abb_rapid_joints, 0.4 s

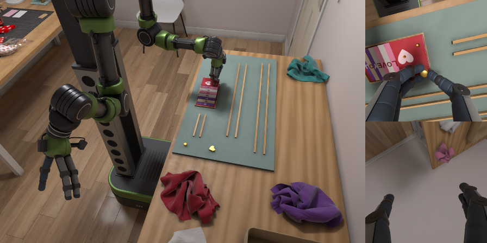R joints 78 5 135 -35 -111 -65, 119 -688 355, 16 -74 -65, 90 -16 41, 126, tips 0 -75 146, 12 74 147, -12 74 147. L joints -14 -8 107 -40 -94 -98, 420 207 73, -1 0 -100, 31 95 0, 5, tips 0 10 144, 12 -12 146, -12 -11 146. Torso joints 778. Base. Camera 547 -933 985, -19 64 -74, 97 24 -4
T_ROB_R: MoveAbsJ [78.3,5.2,135.2,-35.2,-111.0,-64.9], vmax, fine, tool0;
T_ROB_R: g_MoveTo 126.1;
T_ROB_R: Set_thumb [0.0,-74.8,145.6];
T_ROB_R: Set_index [11.5,73.6,146.7];
T_ROB_R: Set_middle [-11.5,73.6,146.7];
T_ROB_L: MoveAbsJ [-14.1,-8.2,106.6,-39.8,-94.3,-98.4], vmax, fine, tool0;
T_ROB_L: g_MoveTo 5.0;
T_ROB_L: Set_thumb [0.0,10.5,144.4];
T_ROB_L: Set_index [11.5,-12.0,146.2];
T_ROB_L: Set_middle [-11.5,-11.3,146.3];
Set_torso [778.5];
Set_base [0.0,0.0,0.0];

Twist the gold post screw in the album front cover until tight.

T_ROB_L: MoveAbsJ [-6.5,-16.7,114.1,-14.5,-59.8,-157.2], vmax, fine, tool0;
T_ROB_L: g_MoveTo 0.0;
T_ROB_L: Set_thumb [0.0,3.3,141.2];
T_ROB_L: Set_index [11.5,-6.3,144.3];
T_ROB_L: Set_middle [-11.5,-5.4,144.3];
Set_base [-0.1,0.0,0.0];
